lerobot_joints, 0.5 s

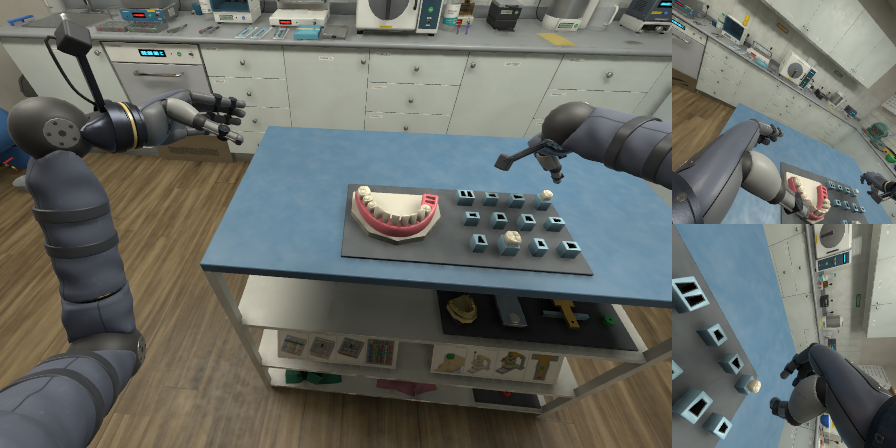R joints 99 41 -111 69 51 -58 27, 726 -414 120, 5 -60 -80, 100 9 -1, 18, tips 15 24 124, 15 70 126, 6 43 74, -10 41 66, -21 39 59. L joints 36 22 11 116 58 -86 66, 567 210 290, 26 -90 -35, -96 -29 5, 96, tips 15 12 123, 21 -106 124, 4 -106 125, -13 -107 122, -28 -104 102. Torso joints 692. Camera 130 8 525, 69 7 -72, 10 -100 0
{"right_j1.pos": 98.7, "right_j2.pos": 41.3, "right_j3.pos": -111.1, "right_j4.pos": 68.8, "right_j5.pos": 51.5, "right_j6.pos": -58.4, "right_j7.pos": 26.7, "right_grip.pos": 19, "right_thumb_x.pos": 15.0, "right_thumb_y.pos": 23.6, "right_thumb_z.pos": 124.2, "right_index_x.pos": 15.3, "right_index_y.pos": 70.1, "right_index_z.pos": 125.6, "right_middle_x.pos": 6.5, "right_middle_y.pos": 43.4, "right_middle_z.pos": 73.8, "right_ring_x.pos": -9.7, "right_ring_y.pos": 40.5, "right_ring_z.pos": 66.0, "right_little_x.pos": -21.2, "right_little_y.pos": 39.3, "right_little_z.pos": 59.3, "left_j1.pos": 35.8, "left_j2.pos": 22.2, "left_j3.pos": 11.3, "left_j4.pos": 116.3, "left_j5.pos": 57.9, "left_j6.pos": -86.3, "left_j7.pos": 65.7, "left_grip.pos": 100, "left_thumb_x.pos": 15.0, "left_thumb_y.pos": 12.0, "left_thumb_z.pos": 123.1, "left_index_x.pos": 21.1, "left_index_y.pos": -105.6, "left_index_z.pos": 124.2, "left_middle_x.pos": 4.0, "left_middle_y.pos": -106.2, "left_middle_z.pos": 125.3, "left_ring_x.pos": -12.6, "left_ring_y.pos": -106.9, "left_ring_z.pos": 121.5, "left_little_x.pos": -28.1, "left_little_y.pos": -104.4, "left_little_z.pos": 102.2, "t1.pos": 692.1}

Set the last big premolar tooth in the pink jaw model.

{"right_j1.pos": 94.8, "right_j2.pos": 38.4, "right_j3.pos": -112.2, "right_j4.pos": 60.7, "right_j5.pos": 50.1, "right_j6.pos": -56.7, "right_j7.pos": 29.5, "right_grip.pos": 19, "right_thumb_x.pos": 15.2, "right_thumb_y.pos": 23.9, "right_thumb_z.pos": 124.2, "right_index_x.pos": 15.2, "right_index_y.pos": 69.0, "right_index_z.pos": 125.6, "right_middle_x.pos": 6.4, "right_middle_y.pos": 43.3, "right_middle_z.pos": 73.9, "right_ring_x.pos": -9.8, "right_ring_y.pos": 40.6, "right_ring_z.pos": 65.7, "right_little_x.pos": -21.1, "right_little_y.pos": 39.5, "right_little_z.pos": 59.5, "left_j1.pos": 36.0, "left_j2.pos": 22.3, "left_j3.pos": 11.4, "left_j4.pos": 116.3, "left_j5.pos": 58.0, "left_j6.pos": -86.5, "left_j7.pos": 65.8, "left_grip.pos": 100, "left_thumb_x.pos": 15.0, "left_thumb_y.pos": 12.0, "left_thumb_z.pos": 123.1, "left_index_x.pos": 21.1, "left_index_y.pos": -105.6, "left_index_z.pos": 124.2, "left_middle_x.pos": 4.0, "left_middle_y.pos": -106.2, "left_middle_z.pos": 125.3, "left_ring_x.pos": -12.6, "left_ring_y.pos": -106.9, "left_ring_z.pos": 121.5, "left_little_x.pos": -28.1, "left_little_y.pos": -104.4, "left_little_z.pos": 102.2, "t1.pos": 690.7}
